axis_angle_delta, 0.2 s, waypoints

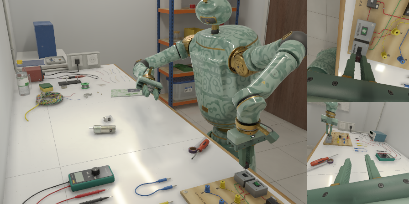R 511 134 179, 25 96 -15, 90 -17 40, 34. L 384 599 91, -13 -9 -99, 99 -1 -13, 14. Camera 955 1247 592, -35 -87 -35, -93 38 -1

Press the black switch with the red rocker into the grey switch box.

right position: 0.0 0.0 0.0
left position: 0.1 0.2 -1.3; rotation: -0.96 0.23 0.14 4.0; gripper: 0.0
